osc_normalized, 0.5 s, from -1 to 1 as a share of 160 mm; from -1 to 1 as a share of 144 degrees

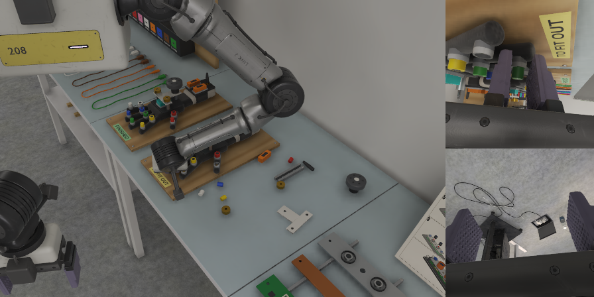R 518 13 336, 0 0 -100, 0 100 0, 94. L -10 215 52, -58 1 -82, -1 -100 0, 20. Base. Camera 936 260 958, -74 8 -67, 12 99 -1

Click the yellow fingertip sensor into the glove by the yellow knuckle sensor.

[0.000, 0.000, 0.000, 0.000, 0.000, 0.000, -1.00, 0.093, 0.091, 0.190, 0.012, -0.074, 0.101, 0.52, 0.000, 0.000, 0.000]
